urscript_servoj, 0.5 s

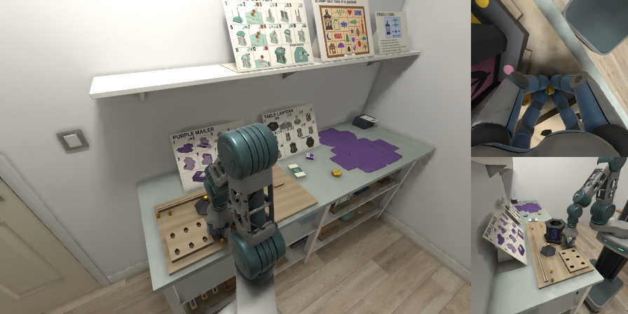R joints 41 -32 5 147 2 28 -93, 410 -154 37, 1 -4 -100, 12 99 -4, 11, tips 0 -14 158, 15 0 159, 0 16 158, -15 0 159. Torso joints 584. Base. Camera 7 107 752, 63 -52 -58, -64 -77 0
servoj([0.7126, -0.5659, 0.0873, 2.5616, 0.0398, 0.4803, -1.6181])
rq_move(237)
set_thumb([0.000, -0.014, 0.158])
set_index([0.015, 0.000, 0.159])
set_middle([0.000, 0.016, 0.158])
set_ring([-0.015, 0.000, 0.159])
set_torso([0.584])
set_base([0.000, 0.000, 0.0000])

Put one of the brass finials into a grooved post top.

servoj([0.7318, -0.6010, 0.0430, 2.5489, 0.0415, 0.5352, -1.6051])
rq_move(255)
set_thumb([0.000, -0.007, 0.153])
set_index([0.002, 0.000, 0.151])
set_middle([0.000, 0.004, 0.151])
set_ring([-0.002, 0.000, 0.151])
set_base([0.000, 0.000, 0.0002])
